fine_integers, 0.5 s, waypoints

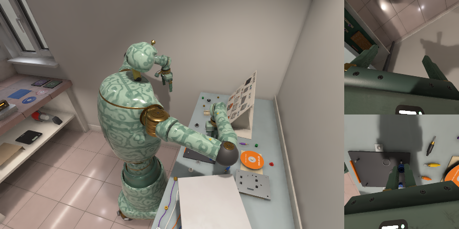R 408 -267 73, 0 0 -100, 86 -50 0, 15. L 392 312 134, 1 0 -100, 0 100 0, 110. Base. Camera -106 -819 857, 33 71 -63, 89 -46 -5
40795,-26661,7302,27240,15641,-63,1469,39223,31247,13404,7,31320,36,11000,0,0,0

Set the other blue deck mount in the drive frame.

40686,-26665,6450,27307,15672,-1,997,39227,31243,13398,5,31323,35,11000,14,12,0
